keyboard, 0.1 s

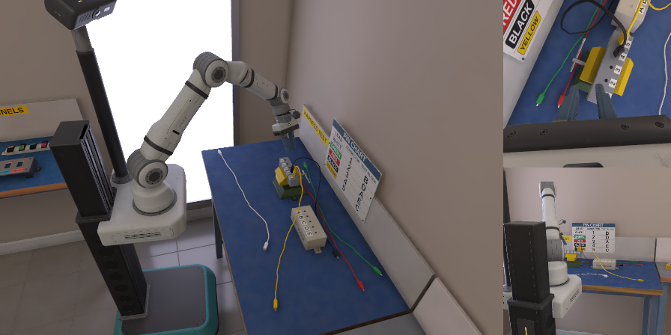R 186 874 1168, 27 87 -41, -75 -8 -66, 24. Base. Camera 1047, 1 64 76, 100 -2 0

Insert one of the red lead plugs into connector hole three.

> d4 f5 w5 i3 e2 j2
